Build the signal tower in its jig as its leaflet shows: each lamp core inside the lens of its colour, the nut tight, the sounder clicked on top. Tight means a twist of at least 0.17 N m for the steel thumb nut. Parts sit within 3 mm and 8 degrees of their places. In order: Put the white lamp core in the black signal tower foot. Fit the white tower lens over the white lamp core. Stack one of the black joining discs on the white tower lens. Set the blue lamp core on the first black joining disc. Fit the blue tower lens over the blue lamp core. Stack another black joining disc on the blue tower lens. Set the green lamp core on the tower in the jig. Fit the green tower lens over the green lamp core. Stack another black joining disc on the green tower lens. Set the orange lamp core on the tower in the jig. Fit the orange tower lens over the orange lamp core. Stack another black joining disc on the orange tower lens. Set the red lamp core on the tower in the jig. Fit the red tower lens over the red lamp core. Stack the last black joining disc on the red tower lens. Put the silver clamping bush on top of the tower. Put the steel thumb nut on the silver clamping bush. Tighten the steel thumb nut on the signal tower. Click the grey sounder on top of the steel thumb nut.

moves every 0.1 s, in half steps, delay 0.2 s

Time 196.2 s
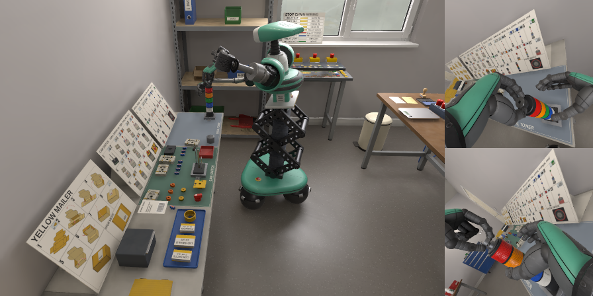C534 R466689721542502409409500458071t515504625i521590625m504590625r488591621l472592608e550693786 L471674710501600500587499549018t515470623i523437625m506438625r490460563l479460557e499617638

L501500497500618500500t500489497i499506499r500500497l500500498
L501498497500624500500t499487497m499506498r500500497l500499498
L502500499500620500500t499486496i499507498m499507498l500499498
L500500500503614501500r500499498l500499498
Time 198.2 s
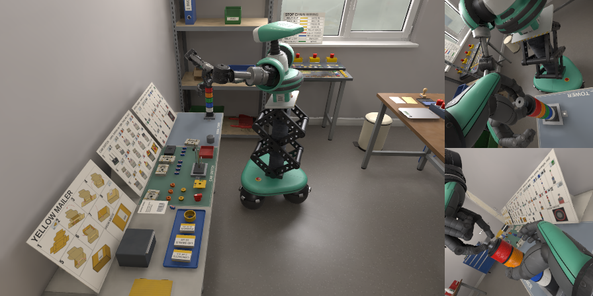C534 R466689721542501409409500458071t515504625i521590625m504590625r488591621l472592608e550693786 L471674710501600500408501460019t515470624i524437625m506437625r490457556l478458551e494634639

L502498499500376500500t501503500i500496500m500497500
L502498499503376501500t500502500m500497499
L503498501503378501500
L503498501503384501500t500501500m500498500r500502504l501502502e547494447
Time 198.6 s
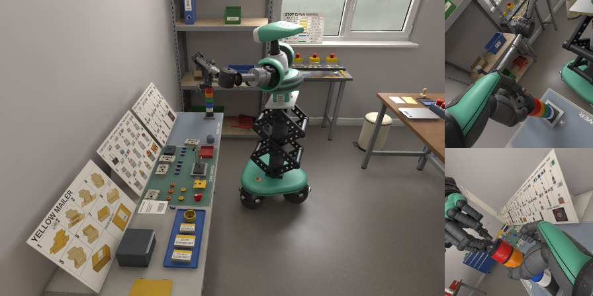C534 R466689721542502409409500458071t515504625i521590625m504590625r488591621l472592608e550693787 L471674710500600499457499410024t516473624i524434625m506434626r490457556l478458551e502634621

L503498501503388501500t499501500i500499500r500501503l501503503
L503498501501392502500t499502500r500502507l500502505
L504498503501392502500m501499500e501476506
L502498504501390502500r500500504l500500503
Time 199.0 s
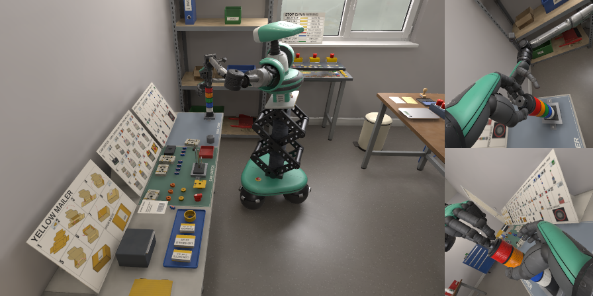C534 R466689721542502409409500458071t515504625i521590625m504590625r488591621l472592608e550693787 L471674710501600500543499410028t516474624i524432625m506432625r490458559l479461553e511633610

L500498504501384502500r500500502e470452551
L499498503500378500500r500500502l501500502
L499498503498376501500e453440598
L499498503498380501500t500498500i500502500m500503500r500501502l500500502
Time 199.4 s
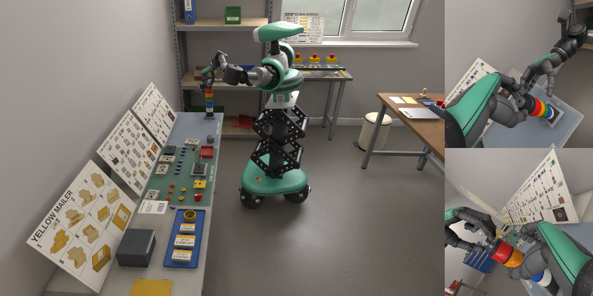C534 R466689721542502409409500458071t515504625i521590625m504590625r488591621l472592608e550693787 L472674710502600501594499465029t515475624i524432625m506431625r490459564l478461557e509627614

L501498502496396502500t500496500i500503500m500505500
L500500500496418502500l500500501e476474577
L500498500498454501500i500504500m500504500
L500498500498482501500t500497500
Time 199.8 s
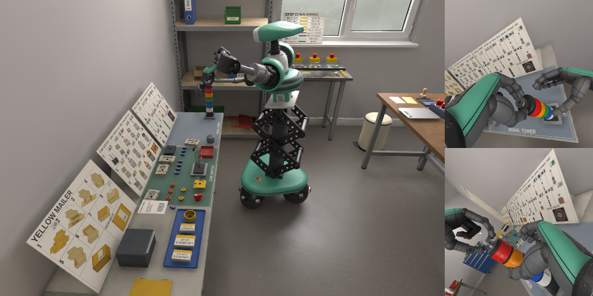C534 R466689721542501409409500458071t515504625i521590625m504590625r488591621l472592608e550693786 L472674710502600501594498533026t515474624i524433625m507433625r490460566l478461559e501618633

Lt500499500i499499500m500501500
L502500499t501493498i499501499m500503498r500499498l500500499
Lt501487496i499504498m499506497r500500497l501500497
L500500500500518500500
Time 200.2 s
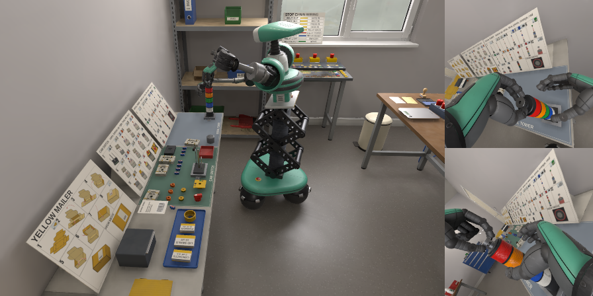C534 R466689721542502409409500458071t515504625i521590625m504590625r488591621l472592608e550693786 L471674710501600500586499552021t515472624i524436625m507436625r490460566l479461559e499616639

L500500500500546500500i499505499m500506498r500500497l501499497
L501498497502578499500t500489497r500500497l501499497
L501500497502604499500i499506499r500500497e536534403
L501500497500618500500t500488497m500506498r500500497l500500498
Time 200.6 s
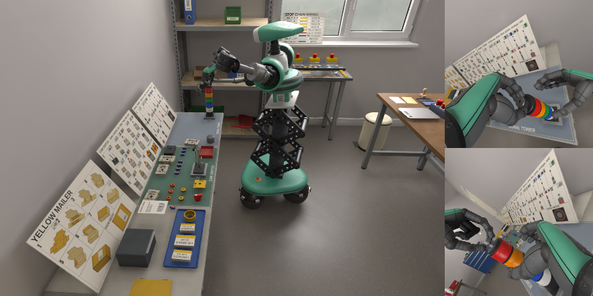C534 R466689721542501409409500458071t515504625i521590625m504590625r488591621l472592608e550693786 L471674710501600500592499540017t516469623i523436624m506438624r490460563l479461556e500617635

L502500499500624500500t500487496i500507498r500500497l500500498
L502500499502620499500t500486496m499507498l500500498
L500500500502614499500r500499498l500499498e534538447
L500500500503610501500
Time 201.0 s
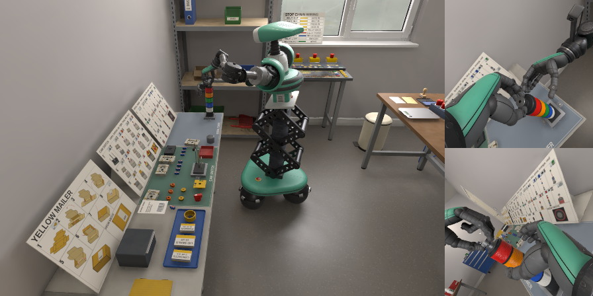C534 R466689721542502409409500458071t515504625i521590625m504590625r488591621l472592608e550693787 L472674710501600499589498455017t516469623i524436625m506438624r491460559l479460553e507625616

L500500500503608501500
L497500499502608499500r499499499l500499499
L497500499501614497500
L498500501501620497500
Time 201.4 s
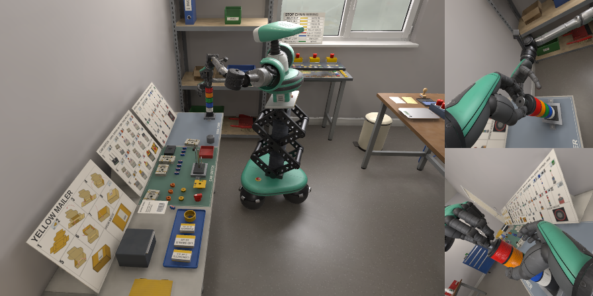C534 R466689721542502409409500458071t515504625i521590625m504590625r488591621l472592608e550693786 L471674710500600499534500406016t516469623i524437624m505439625r491459557l479459552e512632609

L501500502501624497500i498507498r500499499
L501500502501624497500
L501500502500624500500
L501500502500622500500e452500600
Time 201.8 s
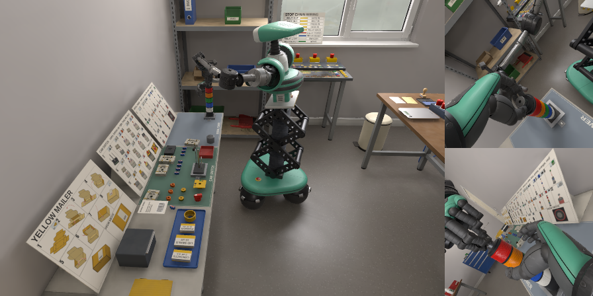C534 R466689721542502409409500458071t515504625i521590625m504590625r488591621l472592608e550693786 L471674710500600500455500411016t516469623i524437625m505439625r490458556l478458551e503634618

L501500502499606498500e465488591
L501500502497578499500t499490497i499506498m501504498r500499500
L502500499498520501500t500497499i500502499m500502499
L501498497498462501500t500501500i500499500m500499500r500501500
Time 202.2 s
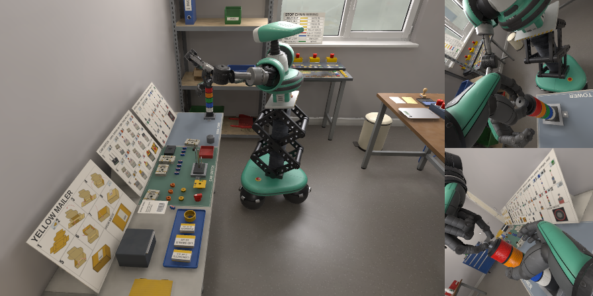C534 R466689721542501409409500458071t515504625i521590625m504590625r488591621l472592608e550693786 L471674710501600501405501468016t516469623i523436625m505439625r490458556l478458551e494635637

L502498495498414501500t500501500i500498500r500501500e527500426
L501500497498388501500t501501500i500498500m500498500
L501500497500376500500t501502500i500497500m500498500e553496397
L502500499502376499500t501503500m500498500
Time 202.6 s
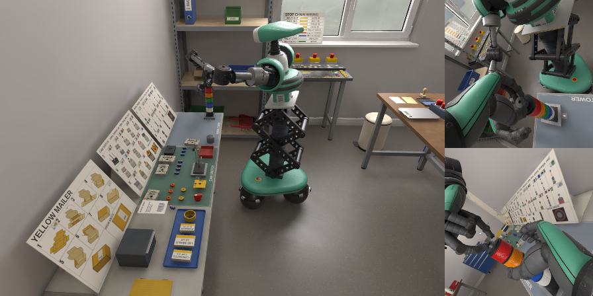C534 R466689721542502409409500458071t515504625i521590625m504590625r488591621l472592608e550693787 L471674710500600500419500441020t515471624i523435624m506437625r490458556l478458551e495634634

L502498499503378501500t500502500i500499500m500498500
L503498501503380501500i500501500
L503498501503384501500m500500499e545490452
L503496501501388502500t499501500i500500501m500498500r500502502l500501501
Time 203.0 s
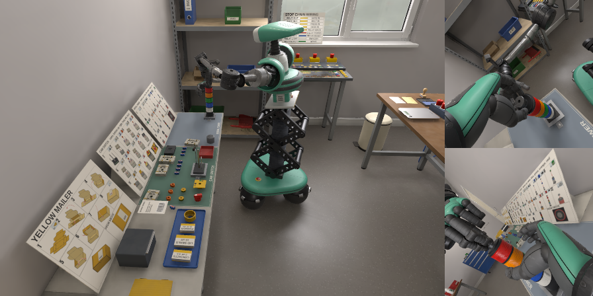C534 R466689721542502409409500458071t515504625i521590625m504590625r488591621l472592608e550693787 L471674710500600499490499400025t516473624i523433624m506434625r490458556l478458551e505634616

L501496502501390502500i500499500r500503503l500502505
L502498504501392502500i500499500r500502503
L502500504501390502500i500499500m500499500r500499504e482462531
L501498502501384502500t500501500r500499503
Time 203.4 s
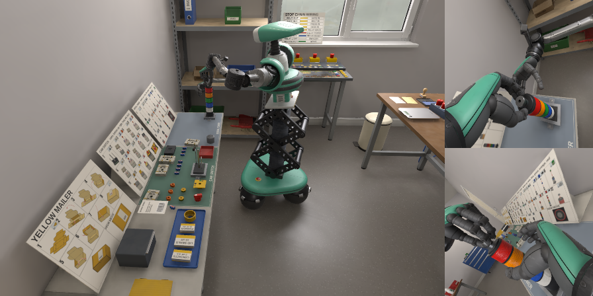C534 R466689721542502409409500458071t515504625i521590625m504590625r488591621l472592608e550693787 L471674710501600500562499421027t515474624i523433625m506432625r490461559l478460554e512632609

L499498503499378503500t500501501i500499501r500500503l501500502
L499498503498376501500m501499500r500501503e451444603
L499498503498382501500t500497500i500503500m501504500r500500504l501501504
L499496503499400503500t500495500i500506500
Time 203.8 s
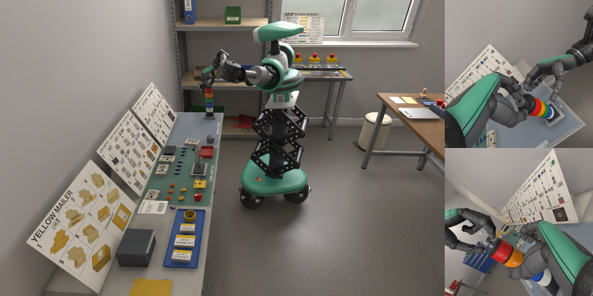C534 R466689721542502409409500458071t515504625i521590625m504590625r488591621l472592608e550693787 L472674710502600501599498490029t515475624i523431625m506432625r490460562l479460557e506624619

L501498502498426501500t500495500m500504500e479476573
L500498500498460501500t500496500m500503500
Lt500496499i500502499l500500499
L502500499t501490497i500505498m500505498r500499498l500500498
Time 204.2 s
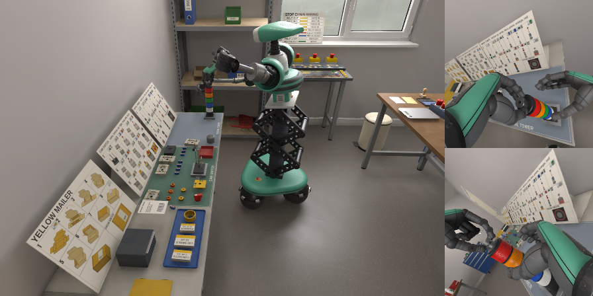C534 R466689721542502409409500458071t515504625i521590625m504590625r488591621l472592608e550693787 L471674710501600501587498550020t515471624i523436626m507435625r490460566l479461560e500617636

Lt501484495i499508497m499507497r500500497l501500497
L500500500500502500500
L500500500500524500500i499508498m499508498r500500497l501500497
L502498499500552500500r500500497
L501498497500584500500l500500497
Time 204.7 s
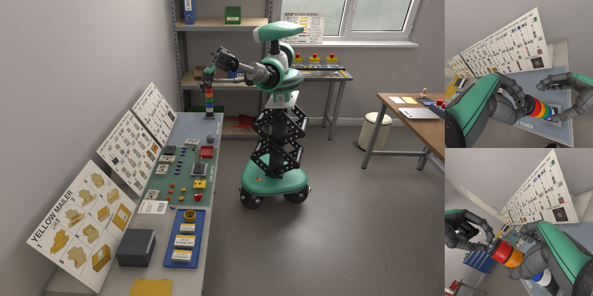C534 R466689721542502409409500458071t515504625i521590625m504590625r488591621l472592608e550693786 L471674710501600500586499551016t515469624i524438625m506437624r491460563l479461557e499616638

L501500497500606500500m500506497r499500497e537534405
L501500497500620500500t501487496i498507498l500500498
L502500499500624500500t500488496i498506498m500504498r500499497l500499498
L501500497502620499500r500499498
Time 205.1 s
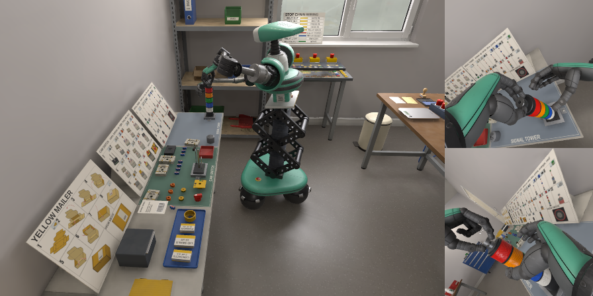C534 R466689721542502409409500458071t515504625i521590625m504590625r488591621l472592608e550693786 L471674710501600500600499503016t516469624i524438625m506438625r491460560l479461554e503621625

L499500498502612499500t500487496m500505498r500499498
L499500498503608501500t500486496i499508498m500506498r500499499l500499499e520526472
L499500498502608499500
L499500498502610499500t500485496r500499499l500499499
